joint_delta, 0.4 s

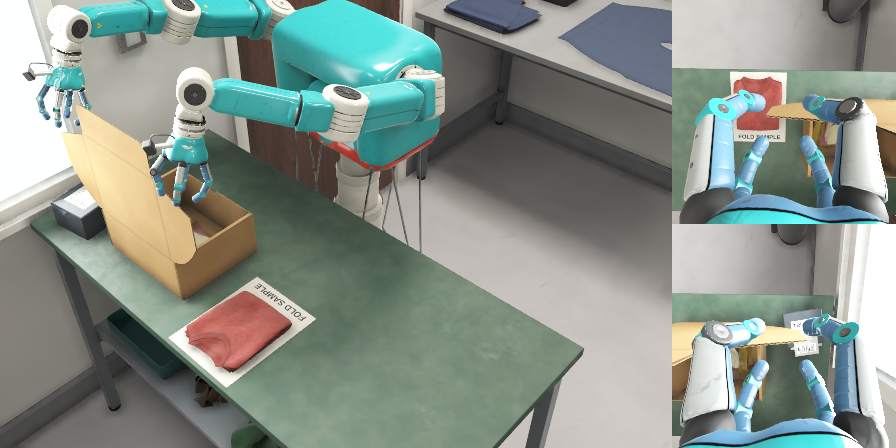R joints 111 27 -92 15 -71 85 -39, 693 -234 350, 35 2 -94, -60 -76 -24, 52, tips 0 -33 123, 33 0 123, 0 33 123, -33 0 123. L joints 105 36 -69 48 -96 92 -6, 655 191 351, 36 3 -93, 72 -65 25, 52, tips 0 33 123, 33 0 123, 0 -32 123, -32 0 124. Torso joints 416. Base. Camera 1192 1290 1257, -50 -58 -64, -74 67 -3

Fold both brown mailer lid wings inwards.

R492543497597496473548489t500506500i495500500m500495500r505500500 L487505498520497491512490t500495500i494500500m500505500r506500500 B500500500
